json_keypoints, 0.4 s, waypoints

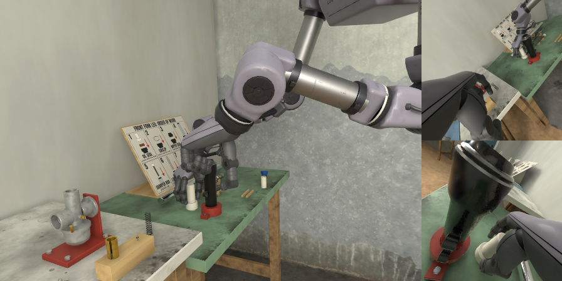R 479 -245 43, -1 5 -100, 71 70 3, 46, tips 16 16 124, 23 77 125, 5 76 125, -11 41 62, -27 38 57. L 417 198 233, 9 -4 -99, -69 72 -9, 34, tips 15 -13 112, 24 -80 113, 5 -43 74, -11 -40 66, -27 -37 59. Base. Camera 426 747 415, -3 -98 -18, -100 4 -6
{"right": {"points": [480.0, -250.2, 162.5, 455.6, -267.7, 41.8, 502.5, -221.3, 43.6], "thumb": [15.7, 15.5, 123.9], "index": [23.2, 76.7, 125.3], "middle": [5.0, 76.4, 124.7], "ring": [-11.5, 41.3, 62.4], "little": [-27.2, 38.2, 56.8]}, "left": {"points": [406.5, 203.0, 352.3, 398.8, 217.1, 230.4, 435.9, 178.6, 235.4], "thumb": [15.1, -12.9, 111.5], "index": [23.8, -79.9, 112.8], "middle": [5.0, -43.3, 73.9], "ring": [-11.3, -39.9, 65.9], "little": [-27.0, -37.4, 59.4]}, "base": [0.0, 0.0, 0.000]}

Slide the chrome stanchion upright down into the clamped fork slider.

{"right": {"points": [480.2, -256.2, 241.5, 456.2, -272.4, 120.6, 503.1, -226.8, 122.9], "thumb": [15.2, 16.0, 124.0], "index": [23.2, 76.6, 125.2], "middle": [5.0, 76.4, 124.5], "ring": [-11.5, 40.4, 65.9], "little": [-27.3, 37.5, 59.7]}, "left": {"points": [445.0, 223.5, 406.8, 426.3, 234.3, 285.7, 473.0, 207.0, 288.1], "thumb": [15.0, -12.9, 111.4], "index": [24.0, -79.9, 112.8], "middle": [5.0, -43.3, 73.7], "ring": [-11.3, -39.9, 66.0], "little": [-27.2, -37.2, 59.4]}}
